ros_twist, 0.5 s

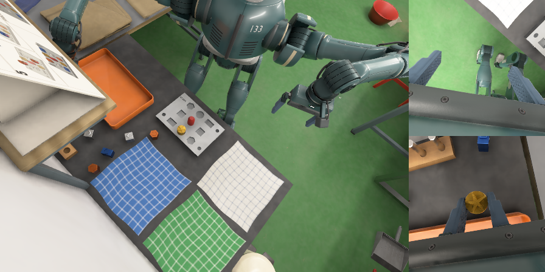R 482 -523 80, 45 -22 -87, -43 -90 0, 33. L 357 269 237, 0 0 -100, 0 -100 0, 110. Base. Camera 769 13 800, -39 2 -92, -33 93 16

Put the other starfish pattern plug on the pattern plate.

right_twist: {linear: {x: -0.066, y: 0.205, z: 0.007}, angular: {x: -0.01, y: 0.00, z: 0.38}}
right_gripper: {position: 0.027}
left_twist: {linear: {x: 0.000, y: 0.000, z: 0.000}, angular: {x: 0.00, y: 0.00, z: 0.00}}
left_gripper: {position: 0.110}
cmd_vel: {linear: {x: 0.000, y: 0.000}, angular: {z: 0.000}}
